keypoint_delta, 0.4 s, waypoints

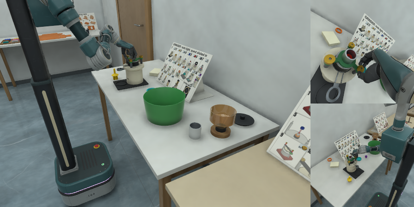R -182 394 1351, 11 99 -1, 99 -11 12, 18, tips 14 31 124, 24 64 124, 6 64 125, -10 43 56, -22 42 51. Base. Camera 1333, -2 48 88, 100 4 0

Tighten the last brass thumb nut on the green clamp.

R501481498494500498504499513t500497500i500504500m500504500r500499500l500500500 B500500500
